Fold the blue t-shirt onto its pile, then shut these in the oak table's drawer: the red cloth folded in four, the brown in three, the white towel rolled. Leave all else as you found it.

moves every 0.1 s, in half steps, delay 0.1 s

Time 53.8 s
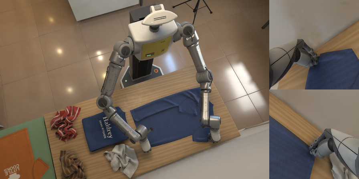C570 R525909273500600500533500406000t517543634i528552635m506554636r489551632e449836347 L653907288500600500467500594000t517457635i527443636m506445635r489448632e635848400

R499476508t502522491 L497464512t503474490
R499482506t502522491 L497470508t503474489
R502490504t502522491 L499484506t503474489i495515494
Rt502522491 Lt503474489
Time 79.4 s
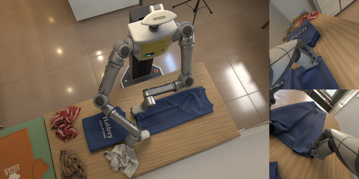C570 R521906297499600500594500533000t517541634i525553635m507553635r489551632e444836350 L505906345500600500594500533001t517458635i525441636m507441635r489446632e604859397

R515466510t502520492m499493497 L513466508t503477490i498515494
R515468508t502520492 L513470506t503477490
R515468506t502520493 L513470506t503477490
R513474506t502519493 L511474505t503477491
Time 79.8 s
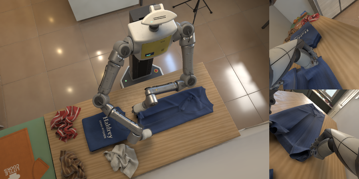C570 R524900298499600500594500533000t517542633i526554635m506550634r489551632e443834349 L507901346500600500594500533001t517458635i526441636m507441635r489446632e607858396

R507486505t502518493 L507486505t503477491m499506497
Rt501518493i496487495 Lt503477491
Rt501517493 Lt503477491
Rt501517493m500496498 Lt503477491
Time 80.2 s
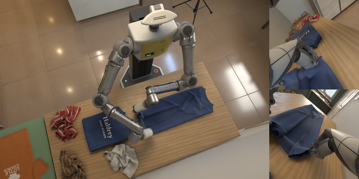C570 R525898298500600500594500533000t518544633i526554636m506550634r489551632e443833348 L508898346500600500594500533001t517458635i526441636m506441635r489446632e608857396

Rt501518493i496486494 Lt503477491
Rt502518493 Lt503477491
Rt502518493 Lt503477491
Rt501517493m500495498 Lt503477491
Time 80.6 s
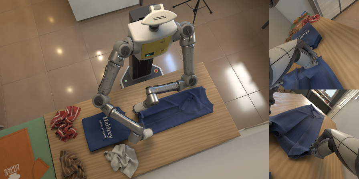C570 R525898298500600500594500533000t518545633i527553636m506550634r489551632e443833348 L508898346500600500594500533001t517458635i526441636m506441635r489446632e608857396

Rt501517493 Lt503477491
Rt501517493 L502498502t503477491
Rt501517493 Lt503477491
Rt501517493 Lt503477491
Rt501517493 Lt503477491
R505490505t501517493 L505490505t503477491
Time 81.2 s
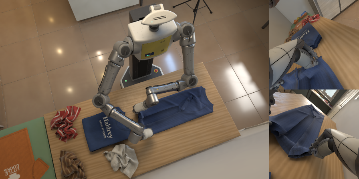C570 R525898298500600500594500533000t518545633i527553635m506550634r489551632e443833348 L508898346500600500594500533001t517458635i526441636m506441635r489446632e608857396

R519470508t501517493 L519470510t503477491
R531454512t501517493 L528454515t503477491
R535448512t501517493 L534450516t503477491
R533448512t501517493 L532450516t503477491
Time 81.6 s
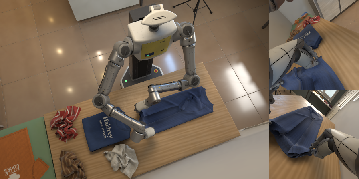C570 R530891300499600500594500533000t518545633i527553635m506550634r489551632e444831347 L513891348500600500594500533001t517458635i526441636m506441635r489446632e612855395

R533450512t501517493 L530450516t503477491
R535448512t501517493e516478484 L532450516t503477491
R539448515t501517493e520478482 L538450517t503477491
R542448517t501517493e522482484 L542448517t503477491
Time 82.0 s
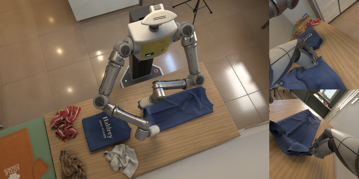C570 R537880302499600500594501533000t518545633i527553635m506550634r489551632e446827344 L520881351500600500594500533001t517458635i526441636m506441635r489446632e620852395

R546448518t501517493e526484485 L544448517t503477491
R544450515t501517493e528486485 L544450517t503477491
R544450517t501517493e528484485 L544450517t503477491
R544452517t501517493 L544452517t503477491
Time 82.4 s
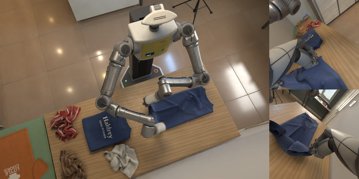C570 R547870305499600500594501533000t518545633i527553635m506550634r489551632e451823341 L529870355500600499594500533001t517458635i526441636m506441635r489446632e629847395

R546456518t501517493 L544458517t503477491
R546462520t501517493 L546462520t503477491
R546464520t501517493 L548464518t503477491
R546464520t501517493 L548466518t503477491
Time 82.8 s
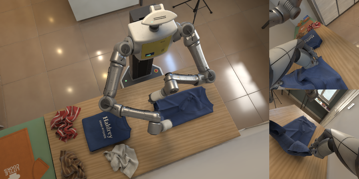C570 R556861308499600500594501533000t518545633i527553635m506550634r489551632e457820338 L539861358500600500594500533001t517458635i526441636m506441635r489446632e637842397

R548466520t501517493 L546466520t503477491
R540470517t501517493 L538470517t503477491
R521484511t501517493 L521484509t503477491
Rt501517493 Lt503477491
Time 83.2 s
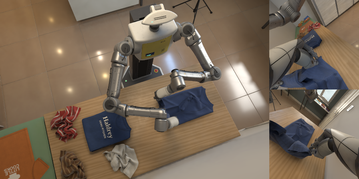C570 R566854312499600500594501533000t518545633i527553635m506550634r489551632e464817336 L548854361500600499594500533001t517458635i526441636m506441635r489446632e646838400

Rt501517493 L498498502t503477491
R498498500t501517493 L498498502t503477491
Rt501517493 Lt503477491
Rt501517493 Lt503477491
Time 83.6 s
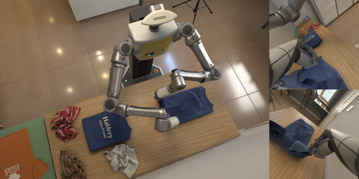C570 R566854311499600500594500533000t518545633i527553635m506550634r489551632e465817335 L548854361500600500594500533001t517458635i526441636m506441635r489446632e647837400

R502498504t501517493 Lt503477491
Rt501517493 Lt503477491
Rt501517493 Lt503477491
Rt501517493 Lt503477491
Rt501517493 Lt503477491
Rt501517493 Lt503477491
Rt501517493 Lt503477491 B500506500
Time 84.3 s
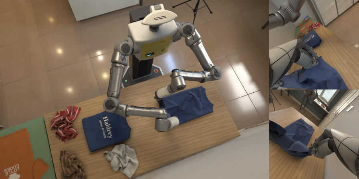C570 R566854311499600500594500533000t518545633i527553635m506550634r489551632e465817335 L548854361500600500594500533001t517458635i526441636m506441635r489446632e647837400

Rt501517493 Lt503477491 B500519500
R505496505t501517493 Lt503477491 B500533500
Rt501517493 Lt503477491 B500545500
Rt501517493 Lt503477491 B500553500
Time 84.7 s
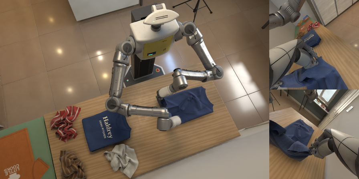C570 R572854314500600500594500533000t518545633i527553635m506549634r489551632e472817338 L554854363501600500594499533001t517458635i526441636m506441635r489446632e654837403

Rt501517493 Lt503477491 B500557500
Rt501517493 Lt503477491 B500555500
Rt501517493 Lt503477491 B500548500
Rt501517493 Lt503477491 B500537500
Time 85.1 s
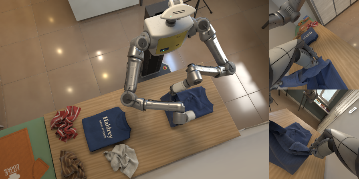C570 R596854322499600500594501533000t518545633i527553635m506549634r489551632e495817346 L579854372500600500594500533001t517458635i526441636m506441635r489446632e676837410

Rt501517493 Lt503477491 B500524500
Rt501517493 Lt503477491
Rt501517493 Lt503477491
Rt501517493 Lt503477491
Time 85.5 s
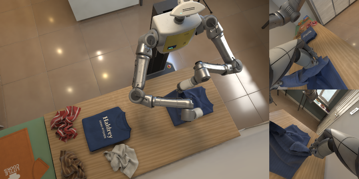C570 R607854326499600500594501533000t518545633i527553635m506549634r489551632e505817350 L590854376499600500594501533001t517458635i526441636m506441635r489446632e687837414

Rt501517493 Lt503477491
Rt501517493 Lt503477491
Rt501517493 Lt503477491
Rt501517493 Lt503477491
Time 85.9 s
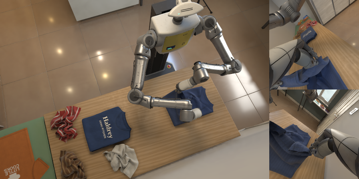C570 R606854326500600500594500533000t518545633i527553635m506549634r489551632e505817350 L588854375500600500594500533001t517458635i526441636m506441635r489446632e687837414

Rt501517493 Lt503477491
Rt501517493 Lt503477491
Rt501517493 Lt503477491
Rt501517493 Lt503477491
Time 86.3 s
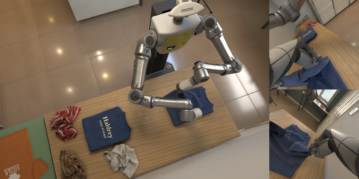C570 R606854326499600500594500533000t518545633i527553635m506549634r489551632e505817350 L588854375500600500594500533001t517458635i526441636m506441635r489446632e687837414

Rt501517493 Lt503477491
Rt501517493 Lt503477491
Rt501517493 Lt503477491
R515500510498500504500t501517493 L515500508498500504500t503477491
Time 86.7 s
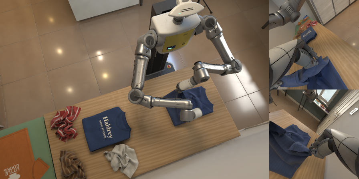C570 R606854326499600500594500533000t518545633i527553635m506549634r489551632e505817350 L588854376500600500594500533001t517458635i526441636m506441635r489446632e687837414

R538500517497500508500t501517493 L538500517497500508500t503477491
R554500523497500510500t501517493 L554500523497500512500t503477491
R557500525495500511500t501517493 L558502523497500512500t503477491
R553502524495500511500t501517493 L554502523497500512500t503477491
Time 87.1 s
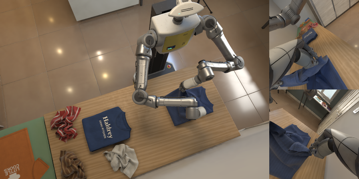C570 R614855329494600498594507533000t518545633i527553635m506549634r489551632e512816348 L596855378494600498594507533001t517458635i526441636m506441635r489446632e694839422

R550502522495500511500t501517493 L550502522497500512500t503477491
R548512522495500509500t501517493 L548514520497500512500t503477491
R546528520495500509500t501517493 L546528518497500510500t502477491
R544534517495500511500t501517493 L544536517497500510500t502477491
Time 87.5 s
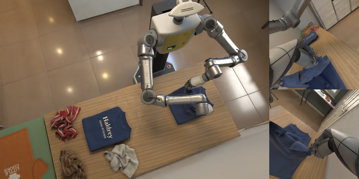C570 R625857333485599495593516532000t518546633i527553636m506550634r489551632e525814348 L608857383485599495593516532001t517458635i526441636m506441635r489446632e704842437

R542536517495500511500t501517493 L542538517497500512500t502477491
R542536519495500509500t501517493 L542538517497500512500t502477491
R542536517495500509500t501517493 L542538517497500510500t502477491
R538540517495500509500t501517493 L539540515497500510500t502477491r500501500
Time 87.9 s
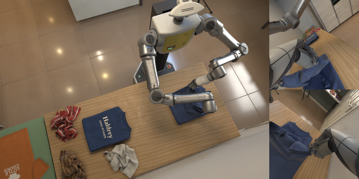C570 R635866336476597492591525532000t518546633i527554636m506550635r489551632e538816349 L617865386476597492591525532001t517457635i526441636m506441635r489446632e710845455

R534544516497500510500t501517493 L535546514497500510500t502477491e508516565
R533546514497500510500t501517493 L533548514497500510500t502477490
R533546512495500509500t501517493 L533548514497500510500t502477490
R533548514495500509500t501517493 L533548512495500509500t502477491
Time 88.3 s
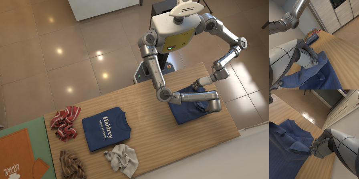C570 R643876339468594490589534531000t518546633i527554636m506550635r489551632e550818353 L625876389468594489589533531000t517457635i526441636m506441635r489447632e713848469

R533546514495500507500t501516493 L533548514495500509500t502478491
R527546513495500507500t501516493 L527546513497500508500t502478491
R519544510495500505500t501516493 L521544509499500506500t502478491
R515544508495498505500t501516493 L517544506499500506500t502478491
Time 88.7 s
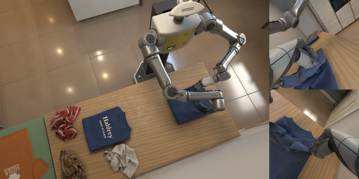C570 R649887342461591488586541530000t518546633i527554636m506550635r489551632e562821359 L632886391462591487586541530000t517457635i526441636m506441635r489447632e713849480

R515542508497498506500t501516493 L515544508497500506500t502478491
R517542508497500506500t501516493 L517544508497500506500t502478491
R517542508495500505500t501516493 L517542508497500506500t502478491
R511528507496500503500t501516493 L511530507t502478491
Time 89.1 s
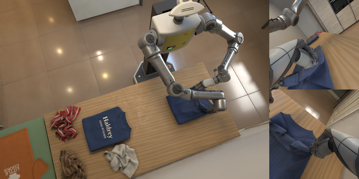C570 R653897343457589486584545530000t518546633i527554636m506550635r489551632e572824365 L636896392457589485584545529000t517457635i526441636m506441635r489447632e711852485

Rt501516493 L502510504500500502500t502478491
Rt501516493 Lt502478491
Rt501516493 L496498500t502478491
R498498502t501516493 Lt502478491
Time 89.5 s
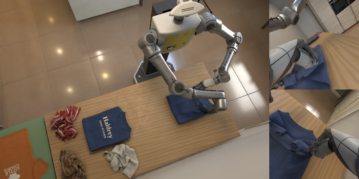C570 R654899343456588485583547529000t518546633i527554636m506550635r489551632e575826368 L637899393456588485583547529000t517457635i526441636m506441635r489447632e710854486

Rt501516493 Lt502478491
Rt501516493 Lt502478491
Rt501516493 Lt502478491
Rt501516493 Lt502478491
Rt501516493 Lt502478491
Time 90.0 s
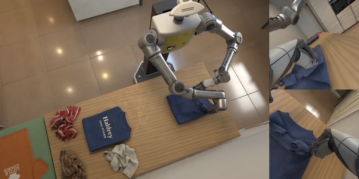C570 R655899343456588485583547529000t518546633i527554636m506550635r489551632e575826368 L637899393456588485583547529000t517457635i526441636m506441635r489447632e710854486

R498500504t501516493 L498500502t502478491
R502508504t501516493 L502508502t502478491
R503516504t501516493e522500515 L505516505t502478491
R505518507t501516493e524496515 L507520505t502478491
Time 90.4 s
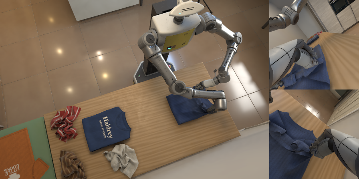C570 R655900344456588485584547529000t518546633i527554636m506550635r489551632e576826369 L637900393456588485583547529000t517457635i526441636m506441635r489447632e710854486

R503514506500500498500t501515494i494487495m500496498r500501500e517498512 L506516503500500498500t502479492i496513495m500505498r500499500
R496506503503500490500t499501498i498500499m501508501r499512501e489508493 L498506498503500490500t500493496i498501498m501495499r500491501
R490498501504500484500t496480502i500518501m501525502r500524502 L493498495506500485500t497515500i500484501m501483501r500478502
R486496500506500483500t495473502i501529500m501532502r500532500 L491494495506500483500t495528500i500475499m500478500r500469500
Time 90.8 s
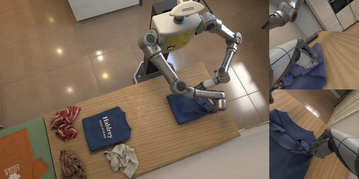C570 R656904344458590486585544529000t518546633i526555636m507551635r489554632e576826369 L639904393458590486585544529001t517457634i525440636m506440635r489445632e709855486

R488494501506500481500t495468501i499526499m499531500 L492494497504500480500t495530500i499476499r500475499
R487496505509500479500t497482500i498519499m499517499r500512498 L490496499507500479500t497517500m500487500r500487498
R487498507509500475500t499493499i498507499m499507499r500505499 L490496497509500475500r500495499
R485500504509500473500 L491498495509500473500i500499500m500496500
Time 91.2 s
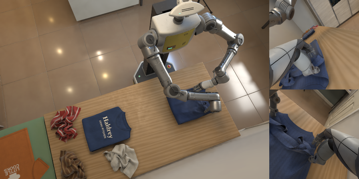C570 R655903345474596491591528532056t513514634i525586636m506586635r489585632e562831362 L638903392474596491591528532054t513485634i524414635m507416635r489414632e711852479

R486502502509500477500t500501500 L489500495507500475500
R487502505508500483500 L492500497504500482500
R491502505506500487500 L496500500504500486500
R495502505504500486500 L496502500503500488500
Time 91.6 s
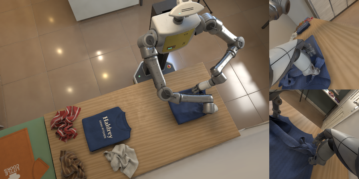C570 R653904345488599496594513533056t513515634i524586635m506587635r489587631e554836361 L637904391489599496594512533056t513485634i524413635m506413635r489413631e711852474

R493504505503500488500 L494504499503500488500
R492504503505500489500 L494504497503500488500
R495502505505500491500 L498502500503500490500
R511502509503500494500 L513502506
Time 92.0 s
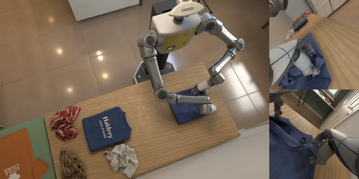C570 R653905346497600499594503533056t513515634i524586635m506587635r489587631e549839361 L637905391497600499594503533056t513485634i524414635m506413635r489413631e710853470

R525500513e529494508 L525500511500500498500
R530498516 L531500514
R531498514 L531498512
R529498513 L529498511
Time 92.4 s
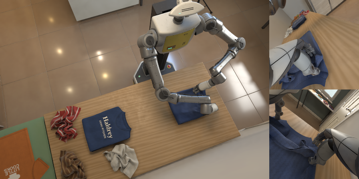C570 R658906348500600500594500533056t513515634i524586635m506587635r489587631e552839362 L642906393500600500594500533056t513485634i524414635m506413635r489413631e712850473

R527498511 L529498511
R529498513 L529500511
R529496513 L529500511
R529498513 L531500512
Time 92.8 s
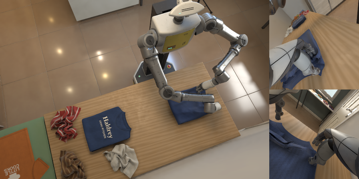C570 R665906351500600501594500533056t513515634i524586635m506587635r489587631e560839365 L649906395500600500594500533056t513485634i524414635m506413635r489413631e715846477

R529498513 L529498511
R529498513 L529498510
R525494511t500503500i500498500m500498500r500497500 L525494509t501497499i500502500m500502500r500503500
R515482506t501505500i500495500m500495500r500495500 L517484508t501494499i500505500m500505500r500505500
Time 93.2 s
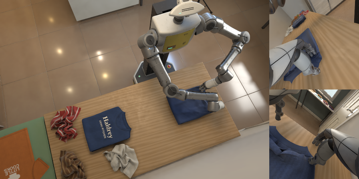C570 R672906354500600501594500533056t513515634i524586635m506587635r489587631e567838369 L656906397500600500594500533056t513485634i524413635m506413635r489413631e717842481

R506470501r500495500 L505472507t501495500r500505500
R502466500t501504500i500495500m500495500r500495500 L501468506t501496500i500504500m500505500r500505500
R496464498t501504500i500495500m500495500r500495500 L498464504t500497500i500504500m500505500r500505500
R479456491m500495500r500495500 L492456501t501497500i500504500m500505500r500505500
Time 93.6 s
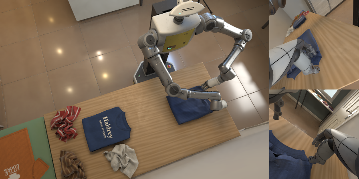C570 R674901354500600500594500533046t514520634i524582635m506582635r489582632e569835369 L659901399500600500594500533045t514480634i524418635m506418635r489418631e720838482

R463448486t501503500i500496500m500495500r500495500 L486450500t500497500i500504500m500505500r500505500
R456444483t501504500i500496500m500496500e456476465 L482446500t500497500i500504500
R454444482 L480444500t500497500
R454446482t500502500i500499500 L482446500t499500500i500499500
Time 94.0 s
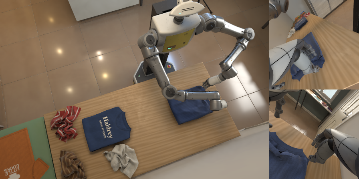C570 R669891351500600500594500533036t514524634i524576635m506576635r489576631e561831362 L657891398500600500594500533036t514477634i524423635m506424635r489424631e722833481

R461452485t500499500 L486454500t500494499i500502500m500502500
R479472493t500499500 L490474501t500499500i500501500m500501500
Rt500506499i500496499m500498499 Lt500497500i500501500
Rt501512498i500493499m500497499 Lt500492498i500504499m500502499
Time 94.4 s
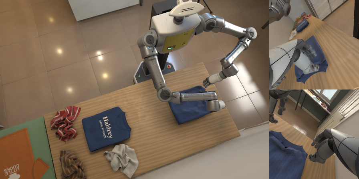C570 R661882348500600500594500533034t514525634i524575635m506575635r489575631e553828357 L654882398500600500594500533031t515473633i524425635m506426635r489425631e723830479

Rt500499500i500501500m500501500 Lt500500501i501500500m500499500
R496498502t499497501i500503501m500502501 L498498502
Li500498501
R494498501 Lt500502500
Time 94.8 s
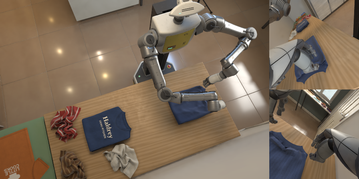C570 R661882348500600500594500533029t515528634i524573635m506574635r489575631e553828357 L654882398500600500594500533029t515472634i525426635m506426635r489425631e723830479

R492498501
hold
hold
hold
